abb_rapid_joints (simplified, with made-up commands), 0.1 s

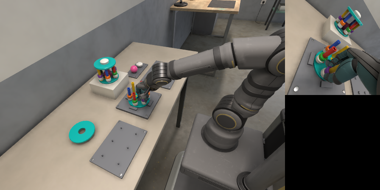R joints 15 -17 25 133 -26 36 57, 409 22 56, 0 0 -100, 89 -46 0, 19, tips 12 23 104, 17 53 105, 3 56 105. Torso joints 434. Base. Camera 163 454 545, 36 -63 -68, -90 -44 -7
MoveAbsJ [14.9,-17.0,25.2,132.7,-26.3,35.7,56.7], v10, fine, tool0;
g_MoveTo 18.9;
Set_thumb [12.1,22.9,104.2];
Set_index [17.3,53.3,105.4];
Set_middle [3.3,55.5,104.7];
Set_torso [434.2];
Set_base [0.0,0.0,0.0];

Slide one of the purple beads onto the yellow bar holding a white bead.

MoveAbsJ [14.9,-17.0,25.1,132.6,-26.4,35.7,56.6], v10, fine, tool0;
g_MoveTo 20.4;
Set_thumb [12.1,21.9,104.2];
Set_index [17.3,54.8,105.5];
Set_middle [3.3,57.0,104.7];
Set_base [0.1,0.0,0.0];
